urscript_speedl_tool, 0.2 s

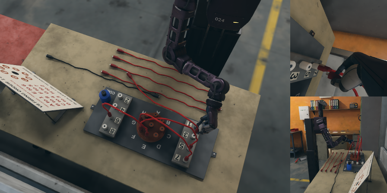R 216 1023 311, -73 58 -37, 45 0 -89, 5, tips 13 27 104, 13 50 105, 5 38 53, -9 36 47, -18 35 43. Base. Camera 1178, 0 91 41, 100 1 0

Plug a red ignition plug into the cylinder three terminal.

speedl(in_tool([0.000, 0.000, 0.000, 0.00, 0.00, 0.00]), a=5)
rq_move(255)
set_thumb([0.000, 0.000, 0.000])
set_index([0.000, 0.000, 0.000])
set_middle([0.000, 0.000, 0.000])
set_ring([0.000, 0.000, 0.000])
set_little([0.000, 0.000, 0.000])
set_base([0.000, 0.000, 0.00])
